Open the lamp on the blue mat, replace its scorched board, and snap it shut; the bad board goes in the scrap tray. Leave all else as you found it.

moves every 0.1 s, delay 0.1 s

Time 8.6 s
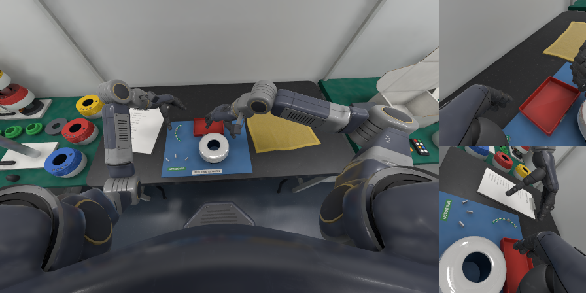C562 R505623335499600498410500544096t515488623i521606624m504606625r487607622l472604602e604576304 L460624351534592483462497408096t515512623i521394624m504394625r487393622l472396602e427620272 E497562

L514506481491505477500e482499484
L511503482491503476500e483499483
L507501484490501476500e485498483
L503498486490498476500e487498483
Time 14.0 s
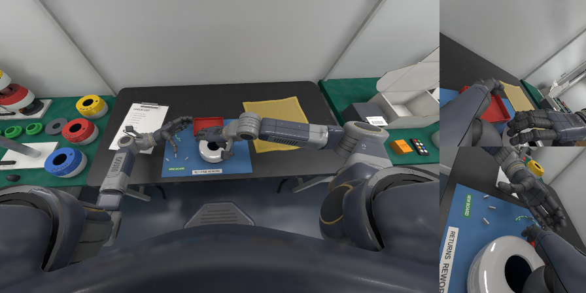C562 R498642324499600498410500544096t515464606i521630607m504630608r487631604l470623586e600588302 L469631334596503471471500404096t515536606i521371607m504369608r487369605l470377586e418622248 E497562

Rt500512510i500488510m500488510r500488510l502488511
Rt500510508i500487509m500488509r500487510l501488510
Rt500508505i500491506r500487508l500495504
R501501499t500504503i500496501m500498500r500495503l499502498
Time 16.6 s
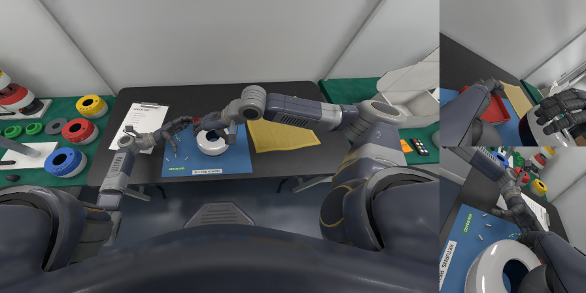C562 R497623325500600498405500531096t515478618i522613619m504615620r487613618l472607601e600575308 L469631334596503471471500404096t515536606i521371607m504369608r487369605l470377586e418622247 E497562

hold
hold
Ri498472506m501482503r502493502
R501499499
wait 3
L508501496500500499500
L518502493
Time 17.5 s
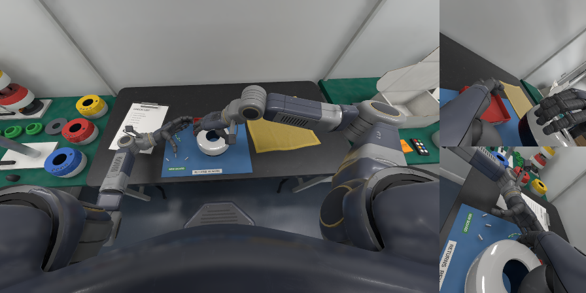C562 R497623325499600498405500531096t515478618i522613619m504615620r487613618l472607601e600575308 L469631334596504471471500404096t515536606i521371607m504369608r487369605l470377586e418622247 E497562

L530502489501500498500e517507491
L538503486501500497500e523508488
L540502486e526509488
Rt500548507i497472506m501481503r502492502 L537500488500500499500e525508489
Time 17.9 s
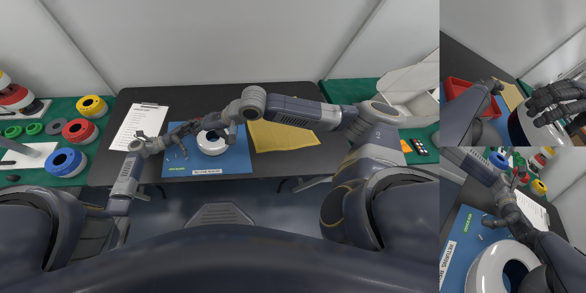C562 R497623325499600498405500531096t515478618i522613619m504615620r487613618l472607601e600576308 L481632330596501471471502404096t515536606i521371607m504369608r487369605l470377586e426626243 E497562

L530499490e521506491
L521500492e515504494
L511500495
hold
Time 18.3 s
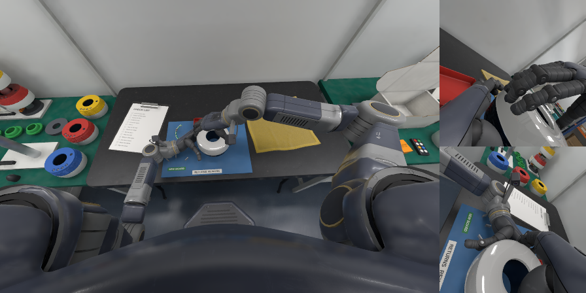C562 R497623325499600498405500531096t515478618i522613619m504615620r487613618l472607601e600576308 L495632326596500471471502404096t515536606i521371607m504369608r487369605l470377587e436629239 E497562

hold
Lt500497504i500504504m500505504r500505504l502505505
Lt500489509i500512510m500512510r500512510l502512511
Lt500489509m500512510r500512510l502512511
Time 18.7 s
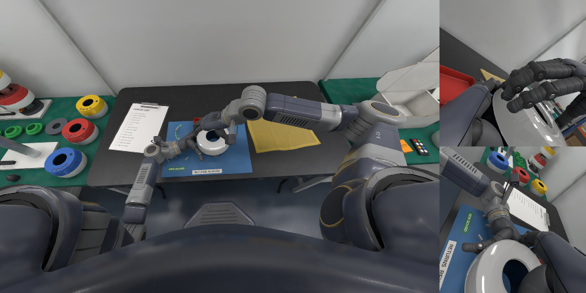C562 R497623325499600498405500531096t515478618i522613619m504615620r487613618l472607601e600575308 L495632326596500471471502404096t515535608i521372609m504372610r487372607l471381591e436629239 E497562

Lt500490507i500512509m500512509r500512509l500511509
R500499499 Lt501499503i500499499m500513508r500513508
Lt500498500i500506503m500502500r500504502l500497497
Lt501480507i500515505m500506499
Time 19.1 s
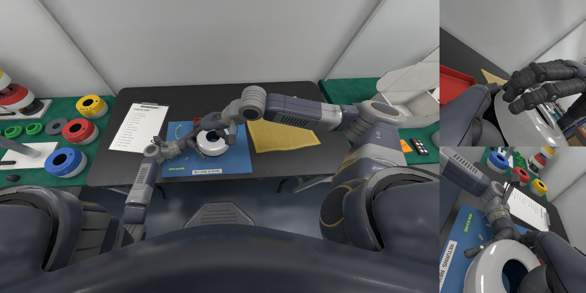C562 R497623325500600498405500531096t517477618i521613619m504615621r487612618l472607601e600575308 L495632327596500471471502404096t515527615i521379615m503384621r487388619l472395602e436629239 E497562

Lt502460511i499525508m501512500
Lt504455510i499527508m501514502l500498499
Lt504457508i500532509m501519504r500501501l500501501
Rt497549507r503493502 Lt503453505i500534510m500520505r500505503l500505504
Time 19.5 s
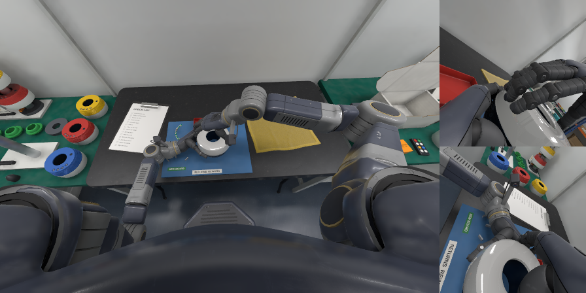C562 R497623325500600498405500531096t516477618i521613620m504614621r487612618l472607601e600575308 L495633326596500471471502404096t516518620i520382616m504385619r487386617l472389597e436629239 E497562

Lm500521504
Lt501454504i500535509
Lm501521503
hold
Rt496549507i498473506 L504498497
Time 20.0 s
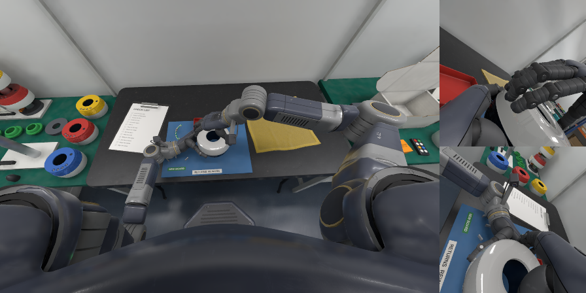C562 R497623325500600498405500531096t517477618i521613620m504614621r488612618l472607601e600575308 L495633327596500472472502404096t516517620i520382617m503385621r487391620l472394601e436629239 E497562

L506498496501501500500
L508498495
L509498495
Rt495549507 L508498495t501454505i501534508
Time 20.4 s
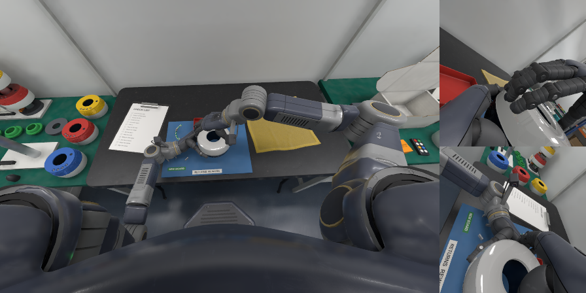C562 R498623325500600498405501531096t516477618i522613620m504614621r488611618l472607601e600575308 L496633327596500472472502404096t515518620i520383617m504386621r487391620l472394601e437629239 E497562

hold
hold
R497498500
R497497500
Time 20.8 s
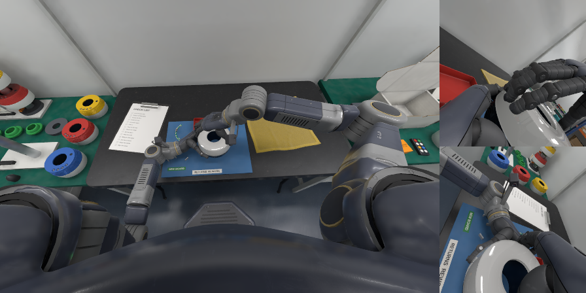C562 R498623325501600498405501531096t516476618i522612620m504613621r488611619l472607601e600575308 L496633327596500472472502404096t515518620i520383617m504386621r487391620l472394601e437629238 E497562

R497497500
R497496500
R497495500
R497494500
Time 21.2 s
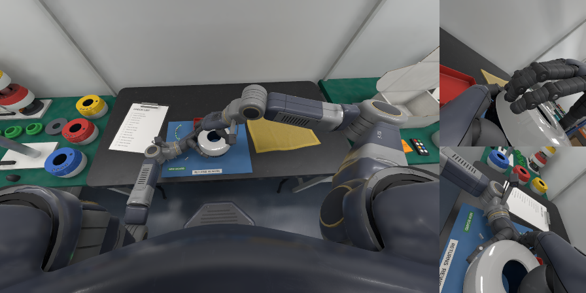C562 R498622325501600498405501531096t516476618i522612620m504613621r488611619l472607601e600575308 L496632326596499472472502404096t516518620i521383617m504386621r487391620l472394601e437629238 E497562

R497493500
R497492500t494550507i498475505m502484502r503493502
R496492500
R497493500 L505500496
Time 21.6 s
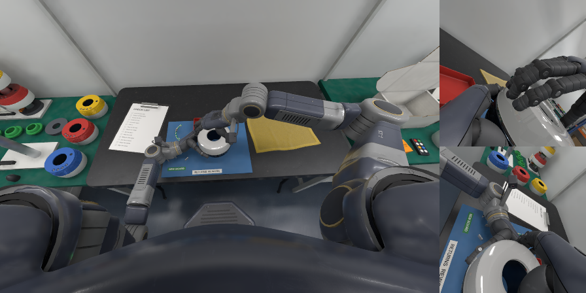C562 R498620325500600498405501531096t514477618i522613620m505614621r488612618l472607601e600574309 L497632326596500471471502404096t517519620i521384618m504387621r487391620l472394601e437629238 E497562

R499495500
R500495499t498550507i497475506m501482503r502491503
R500496499 Lt499454505i501533508m499519503
R499497499t500550507
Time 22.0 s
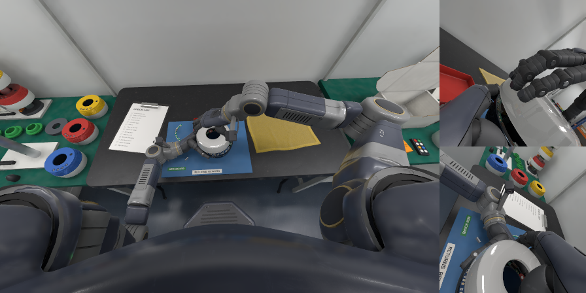C562 R497618325500600498405500531096t513477618i522613620m505615621r489613618l472607601e600573309 L497632326596499471471502404096t516519620i521384618m504387621r487391620l472394601e438629238 E497562

R499497499
R500497499
Rt502550507i496475506m500482503r501490503
hold
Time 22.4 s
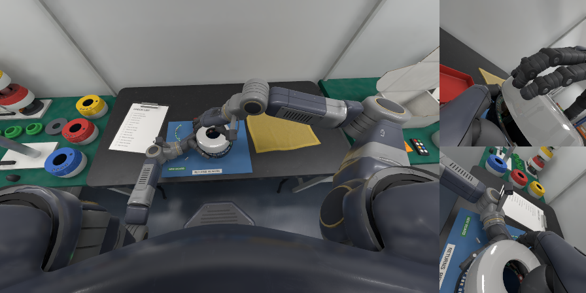C562 R497617325499600498405500531096t513477618i522613620m505615621r489613618l472607601e600573309 L497632326596499471471502404096t515519620i522384618m504388622r487391620l472394601e438629238 E497562

hold
R500492499 L499499499
R502484498 L497499500
R507482498500504500500
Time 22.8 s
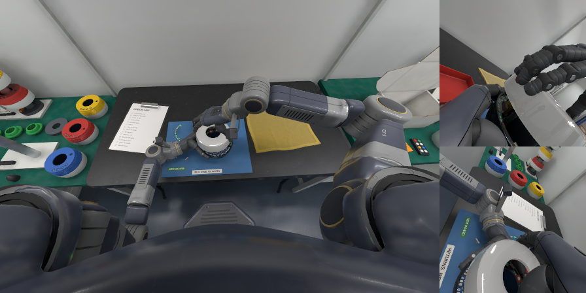C562 R497615325499600499405500531096t515478618i521614620m504615621r488612619l472607601e600572309 L497632326596500471471503404096t514519620i522385619m504388622r487391620l472394601e437629238 E497562

R513485498500509500500e511489494
R519491497501513500500 Lt502454505
R524497497501516500500 L499500498
R525499497501517500500 L498503496500500503500
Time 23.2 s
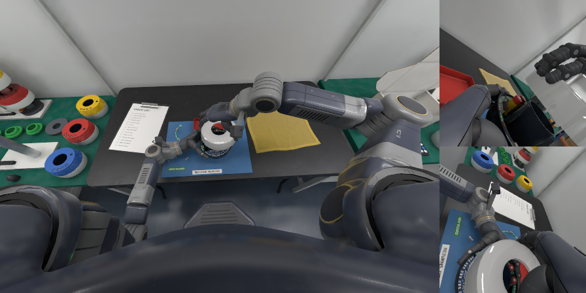C562 R504610324499600499411499545096t515478618i521614620m504615621r487612619l472607601e605569306 L497633326596500471471503404096t514519620i522385619m504388622r487391620l472394601e437629239 E497562

R524500497501517500500 L495506494501500506500t503456505i499531507
R524500497501518500500e516501482 L491510491502500509500t503458505i499530507e485496492
R524499497501518501500e515500482 L489513488503500512500t503462506i499528507m499517503e472492490
R524499497500518500500 L490513490503500513500t501468506i500525507m499515503e468490493
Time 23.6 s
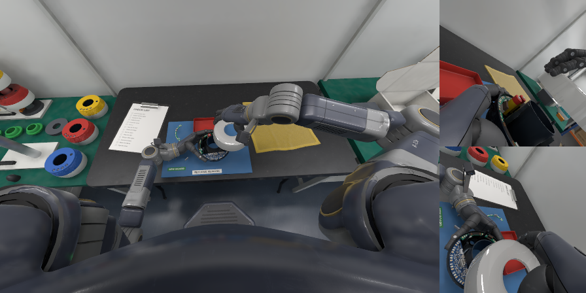C562 R515610324498600501426498567096t515478618i521614620m504615621r487612619l472607601e612570298 L494637323595511471471501404096t515519620i521385618m504388622r487391620l472394601e434628237 E497562

R524500497500517500500 L492509494503500513500t500473505i500522506m499513502e470489497
R525502497501517500500 L493506498504500513500t499479504i501519506m500511502e477491500
R525508497501517500500 L494505500505500513500t498483505i501513505m500508502e483493502
R522523498501514500500 L496504501504500512500t499496502i500505502m500503501e487494502
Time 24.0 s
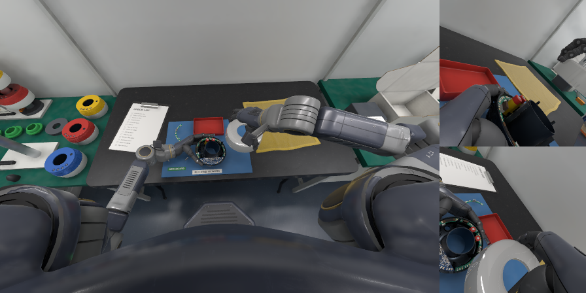C562 R526611323498600503447496585096t515478618i521614620m504615621r487612619l472607601e619571290 L490642321591531472471500404096t516519620i521384618m503388622r487391620l472394601e421624235 E497562

R518538498500509500500 L497503500503500511500t500501500i499500500m500500499r500499500
R513547498500504499500 L497502500503500510500i500499500m500500499
R509550498e502522476 L497503500503500509500t502497501i500501500m500501500r500501500
R506547498e501518479 L498503500503500508500t501499500i501500500m500499500r500499499l500499499
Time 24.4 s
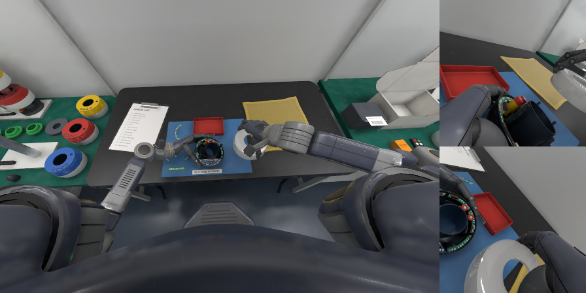C562 R533628323498600503457496590096t515478618i521614620m504615621r487612619l472607601e622580278 L488644322584547474471500404096t515522619i521383618m503387621r487390620l472394601e416621236 E497562

R505541498500500500500e499516482 L498503500503500508500i500499499r500498499l500498498
R503531499e498513488 L498503499503500508500t500500499m500498499
R502522499e498509493 L499502499503500508500t500501498i500498498r500498499l500497498
R500516499e498507496 L499502500503500508500l500498499
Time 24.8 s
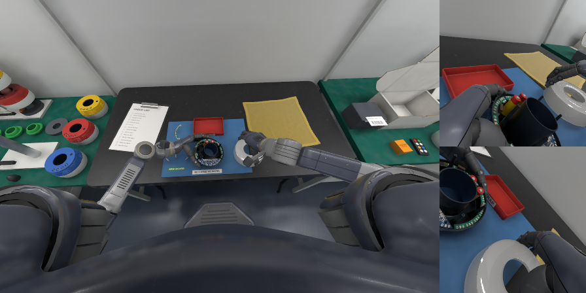C562 R535645323498600503457496590096t515478618i521614620m504615621r487612619l472607601e622587270 L487646322578558476471500404096t516522618i521382617m503386621r487389619l472392599e413619236 E497562

R500512499e498505497 L499502500503500508500t500502498m500498498r500498498l500498499
R500506499 L498503499502500509500t500502499i500502501r500495497l500496497
L499502499502500509500m501497498r500494496l500495496
R500501499 L499502500503500508500
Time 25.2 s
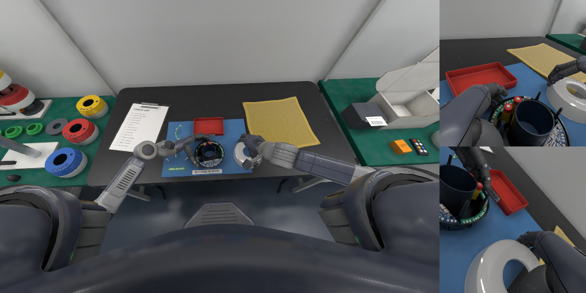C562 R535649323498600503457496590096t515478618i521614620m504615621r487612618l472607601e621590269 L486648323569569478471500404096t516524616i521382616m503384619r487385617l472388597e410618238 E497562

L499502500503500508500t500501499i500499500m501498499r500497498l500497497
L499503499503500508500m500498499
L499502499503500508500i500498499m500498499r500498499l500498499
L499501500502499507500
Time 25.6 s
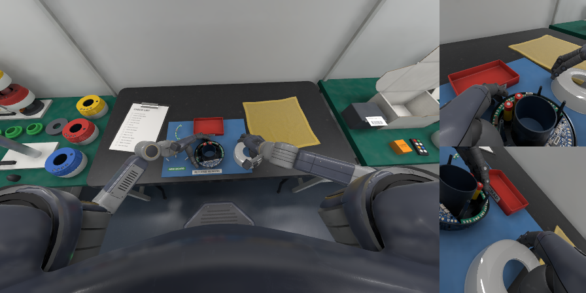C562 R535649323498600503457496590096t515478618i521614620m504615621r487612618l472607601e621590269 L486649323560578482471500404096t516525615i521381617m504381618r487381614l472384593e409617239 E497562

L500501500502500505500
L500501500501500503500
hold
L500499499
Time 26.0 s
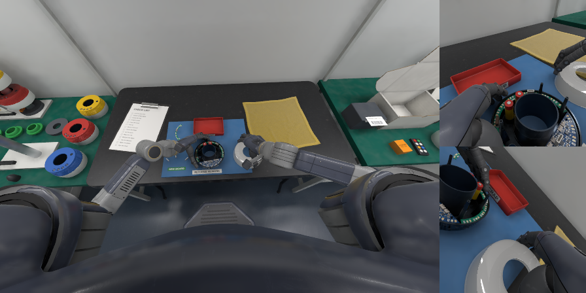C562 R535649323498600503457496590096t515478618i521614620m504615621r487612618l472607601e621590269 L485650323555582484471500404096t516525615i521381616m504380617r487380614l472383593e409617240 E497562

Ri497476506r502489503
Rt504543508i498482505m501486502r502492503 Lt499505497i500497497m500496497r500496497l499497497
Rt499512504i499494502m500495501r501497501
Rt500499500i500501500m500501500r500501499l500501499
Rt499498499i500502499m500502499r500502498l500502498 Lm500499499l500499499
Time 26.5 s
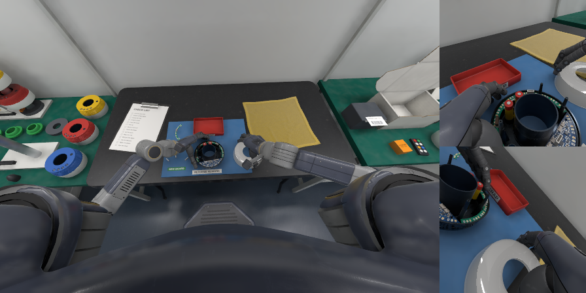C562 R535649323498600503457497590096t516477618i521615619m504616621r487613618l472607601e621590269 L485650323555582484471500404096t515530613i521378613m504377615r487376611l471381590e409617240 E497562

Rt496497498i500502498m500503498r500503498l500504497 Li500499500
Rt499497497i500503497m500503497r500504497l500504497
Rt502491492i499511490m500510491r500512491l498517485
Rt500488486i499513489m500512489r501511492l497516486
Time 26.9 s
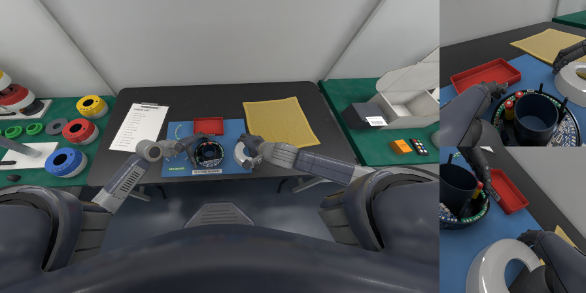C562 R535650322498600503457497590096t514473615i522619616m504620618r487617615l473608600e621590269 L485650323555582484471500404096t515530612i521377613m504377614r487376611l471380590e409617240 E497562

Rt500492492i500509492r500509492
Rt499497496i500504497m500504496r500506495l499505494
Rl499504495
hold
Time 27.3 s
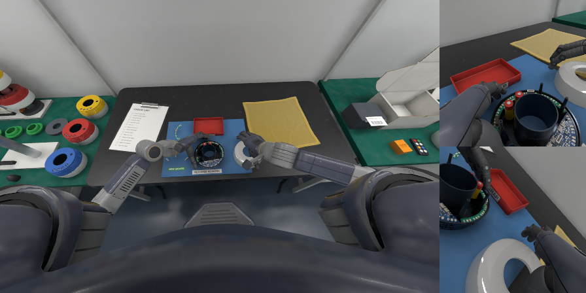C562 R535650322498600503457496590096t515463606i521630607m504630608r487629606l470622587e621590269 L485650323555582484471500404096t515530612i521377613m504377614r487376611l471380590e409617240 E497562

L499499499
L497494500
R500498499 L493486501
R500492500 L487474503501501501500
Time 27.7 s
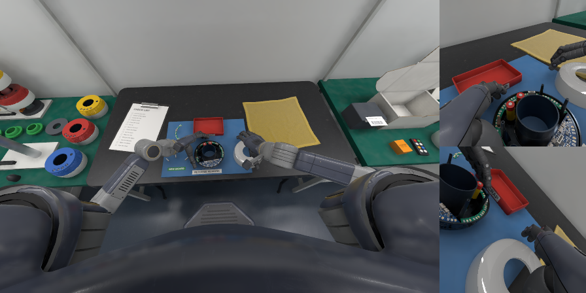C562 R535649322498600503457496590096t515463606i521630607m504630608r487631605l469625584e621590269 L484648323555582483471500404096t515530612i521377613m504377614r487376611l471380590e408617240 E497562

R499482499 L483467504502503503500
R492470498 L486473503505507506500
R483463497 L491485502507510508500
R468471494e479510539 L494493501508511509500
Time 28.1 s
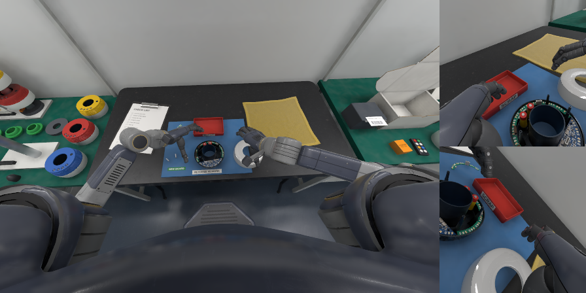C562 R533640322498600503457496590096t515463606i521630607m504630608r487631605l469625584e621588271 L478637325548586484464503407096t515530612i521377613m504377614r487376611l471380590e403613244 E497562

R454483493e463522549 L496495500509511510500
R449489493e452525549 L496496500509510510500
R450491492500501501500e447522542 L496496500508510509500
R458495492500506503500e450521529 L497496499508511509500
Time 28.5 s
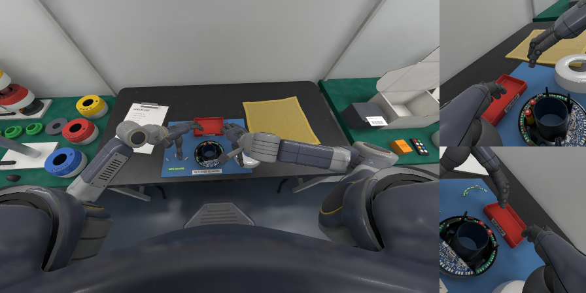C562 R514632319498600503458497591096t515463606i521630607m504630608r487631605l469625584e607595290 L475635326532594489449508415096t515530612i521377613m504377614r487376611l471380590e398608249 E497562

R468498494501512505500 L497496498507510509500
R480501496501515506500 L498497498506507507500
R489503498500516506500 L499498499504504504500
R493504499500516507500 L500499499502502502500
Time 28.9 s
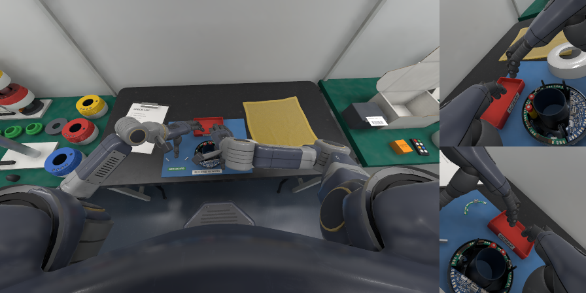C562 R501631318492600504476494597096t515463606i521630607m504630608r487631605l469625584e588604298 L474634326520598495437509423096t515530612i521377613m504377614r487376611l471380590e395604253 E497562

R494504499500516507500 L501500500500501501500
R494504498500516506500e483512495 L501500499
R494504498500516506500e483510496
R495503498501512504500e487508495
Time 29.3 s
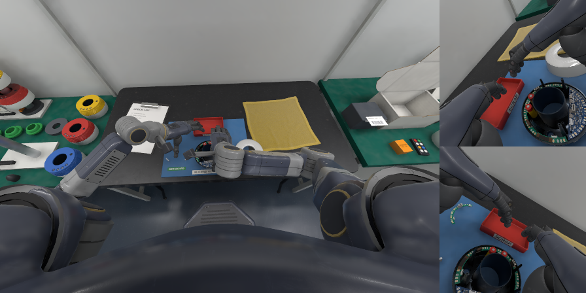C562 R498633317483598507501493600096t515463606i521630607m504630608r487631605l469625584e580611295 L474634326518598495436508424096t515530612i521377613m504377614r487376611l471380590e395603254 E497562

R497501499501507503500e492506496
R499500499500504502500
hold
hold
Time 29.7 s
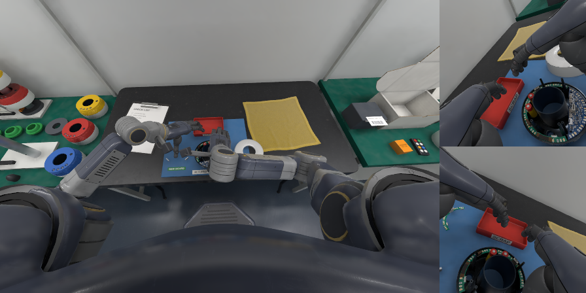C562 R496634317480598509512493599096t515463606i521630607m504630608r487631605l469625584e576614293 L474634326519598495436508424096t515530612i521377613m504377614r487376611l471380590e395603254 E497562

hold
Lt500498502i499502502m500507502r500502500
Lt500493505i497508506m500537503r500524506l501508507
Lt501488508i495514509m501568484r501564496l503540517
Lt502486508i496515508m502566465r502575471l507572500
Lt501488506m502541460r503555454l507569466
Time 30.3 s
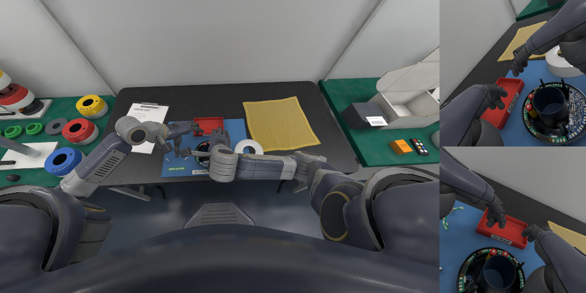C562 R496634317480598509512493599096t515463606i521630607m504630608r487631605l469625584e576614293 L474634326519598495436509424096t515524617i518384619m504415616r487405616l472393599e395603254 E497562

Li499505502r501522464l504539456
Lt499497501r501505483
Lm500501496l501500490
Lr501500498l501500496
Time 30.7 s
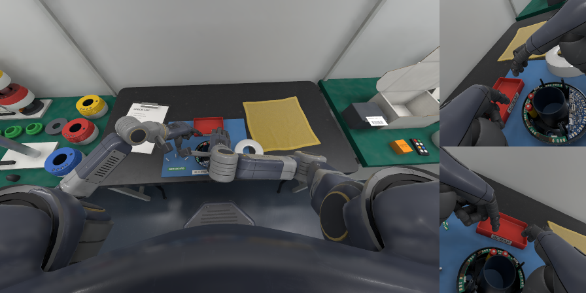C562 R496634317480598509512493599096t515463606i521630607m504630608r487631605l469625584e576614293 L474634326519598495436509424072t516512623i515394623m506456576r489460571l478461564e395603254 E497562

R500501500500499500500 Lt500489502i500512502r500500496
R499504501500497500500 Lt500484501i499518499
R497510503500494500500 Lt500484498i500516497
R495517505500491500500 Lt500488492i500513487r500500499
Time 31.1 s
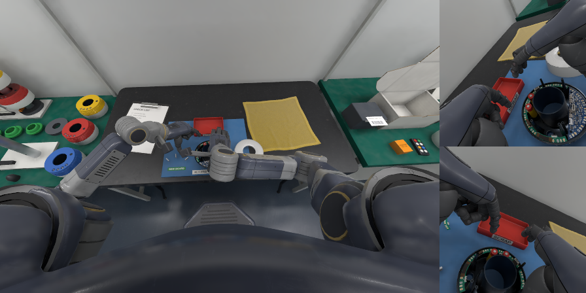C562 R496635318480598508510493599096t515463606i521630607m504630608r487631605l469625584e577614293 L474634326519598495436509424057t515503624i515406625m506456574r490460567l479461560e395603254 E497562

R494522505500490500500 Lt501488485i501512484
R495524503500493500500e510496499 Lt501490486i501510488
R496522502500496500500 Lt501488490i501510495
R497518501 Lt501489495i501509499
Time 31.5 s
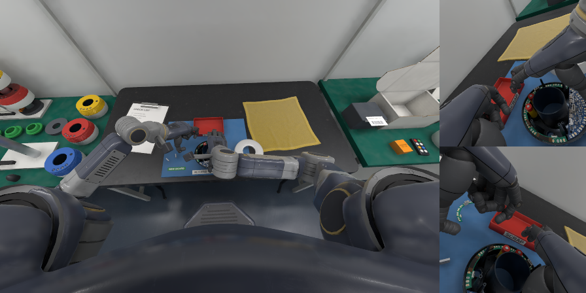C562 R493644320479598506497494600096t515463606i521630607m504630608r487631605l469625584e582612292 L474634326519598495436508424031t516486611i516423609m506456574r490460567l479461560e395603254 E497562

R498513500 Lt501486498i501512500
R499506499 Li501506499
Li501505500
Li500503500
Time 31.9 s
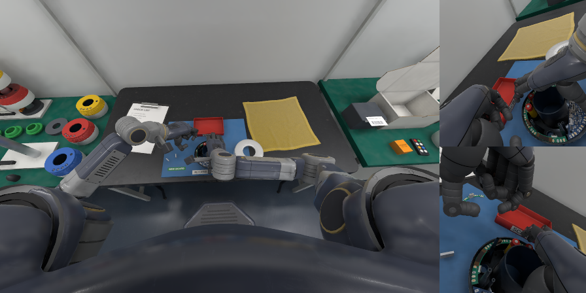C562 R492650320479598505496494600096t515463606i521630607m504630608r487631605l469625584e582613291 L474634326519598495436509424011t517472607i517435608m506457574r490460567l479461560e395603254 E497562

Rt500505505i500494505m500494505r500494505l502495506 Lt500503499i501505498r500500499
Rt500512510i500488510m500488510r500487510l502489511 Lt500505500i500501500
Ri500488510m500488510r500487510l502489511 Lt500498499i500502499
R501500500t500503504i500487509m500488509r500488509l501490509 Lt501489496i502510496m500500498r500500498l500500498
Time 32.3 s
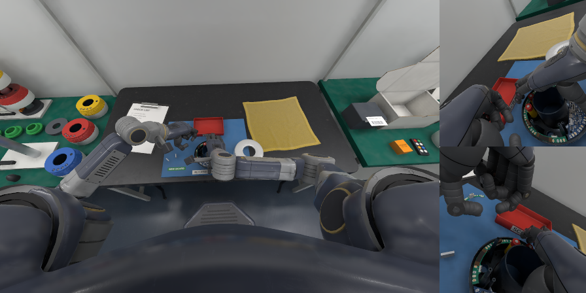C562 R492650320479598505496494600096t515467610i521625612m504625613r487625610l471620589e582613291 L474634326519598495436509424009t517472606i518439607m506457574r490460566l479461560e395603254 E497562

Rt500502500i500497500m500500498r500498502l500499501 Lt500496500i500500501m500499500r500499500l500501500
Rt499503501 Lt501495498i501505498m500500499r500500499l500500499
Rt499506502i499499499r500502498 Lt500503502i499494502m500500501r500500501l500500501
Rt499511507i499494504m500497502r501498501l500498502
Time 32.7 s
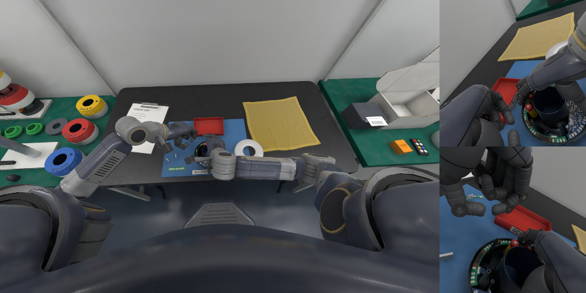C562 R492650320479598506496493600096t516467610i522621614m504622615r487618616l471613596e582613291 L474634326519598495436508424002t518466605i519442607m506456574r490460565l479461559e395603254 E497562

Rt499508505i499494504r501499500
Rt498506505
Rt498505503m501496502r501498501
R500503499t498506503r501499501
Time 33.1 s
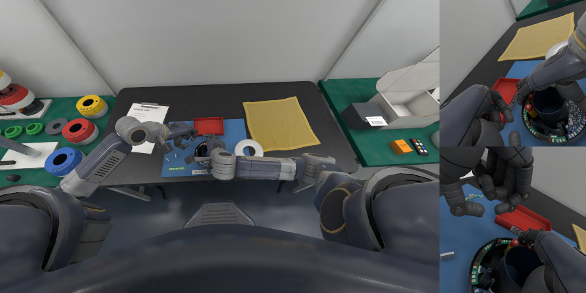C562 R492650320479598505496494600096t516470613i521622615m504622616r487619615l471612597e582613291 L474634326519598495436509424005t518468606i518438607m506456574r490460566l478461560e395603254 E497562

R500505498t498506503i499493503r500499501 L501500500
R501507499t497505503i499492504m500496501r501497501 L503502501500498500500
R501509500 L505504503500496500500
R501510500t497505502i499489505m500494502r501495502 L507505504500494500500e504505503
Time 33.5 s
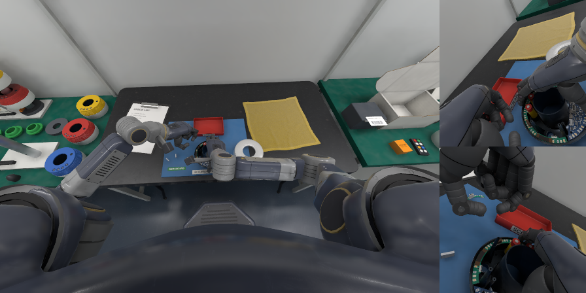C562 R492650320479598506496493600096t516474615i521622614m504622616r487619615l471611597e582613291 L474634326519598496437509423005t518468606i518438607m506456574r490460566l478461560e395604254 E497562

R501510500 L508506504500494500500
Rt499509504r500497501 L508507504500494500500
L508506504500494500500
Rt498511505i499488506m500493502 L507505504500495500500
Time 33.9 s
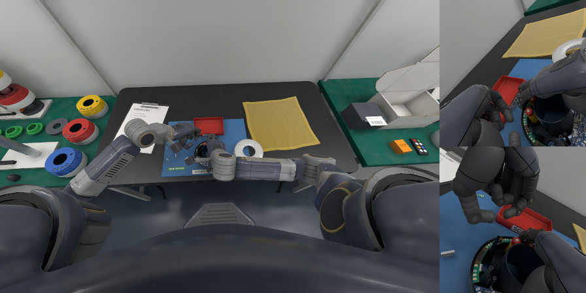C562 R492651321479597506495493600096t518474615i522623614m504621616r487619615l471611597e583613291 L477637329519598497444508418005t518468606i518438607m506456574r490460566l478461560e398607256 E497562

L505504503500496500500
Rt498513506i499486507 L503502501
hold
Rt498515507i499485507m500492503
